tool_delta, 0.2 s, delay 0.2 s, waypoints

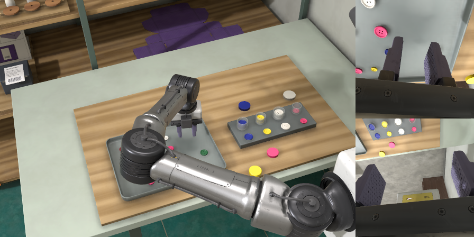R 342 664 1155, 0 100 0, 95 0 32, 94. L -26 1044 983, 1 100 0, 100 -1 5, 33. Base. Camera 1949, -4 71 70, 100 5 0

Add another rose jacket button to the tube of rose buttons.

R500500500 L490460511500500499500 B499500500
